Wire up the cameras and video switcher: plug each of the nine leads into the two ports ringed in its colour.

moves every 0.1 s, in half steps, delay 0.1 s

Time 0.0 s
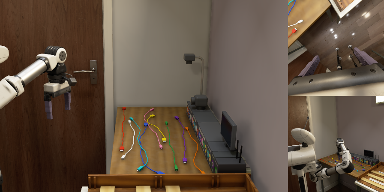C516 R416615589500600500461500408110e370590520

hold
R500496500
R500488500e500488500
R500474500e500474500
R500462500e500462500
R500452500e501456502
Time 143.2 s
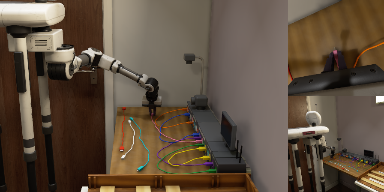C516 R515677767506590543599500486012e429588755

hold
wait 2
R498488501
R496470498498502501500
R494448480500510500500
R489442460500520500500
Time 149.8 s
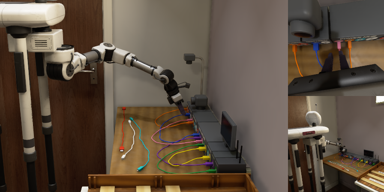C516 R554660721543590508520499402020e448579746

R446500522499462503500
R444500521499462503500e478482509
R444500521499462503500e481482507
R446500520499462503500e481484507
R446500520499462503500e481490507
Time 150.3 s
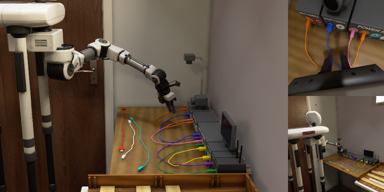C516 R539660727536591522553500415024e441575749

R446500520498462501500e476488508
R444500521498460501500
R444500521498462501500
R444500521499462503500
R443502519499462503500
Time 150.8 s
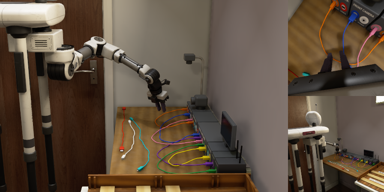C516 R525660733525592531579499438024e435572752

R443502519498462501500e480494506
R445502518498462501500e474488507
R444502521498462501500
R443504519497462502500
R445506518498462501500
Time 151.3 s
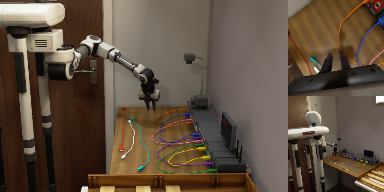C516 R510660738512592537595500470024e428571754

R444508516498462501500e474498507
R444510516498462501500
R445510518498462501500
R444514516497462499500
R444516516497462499500
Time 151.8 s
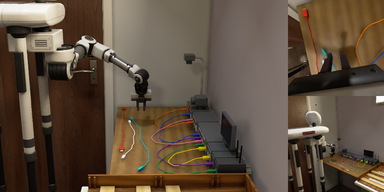C516 R496662743499593537600500504024e421572756

R446516515498462501500e473506505
R454516513498468501500e474502504
R466512510500476500500
R480508506500486500500
hold
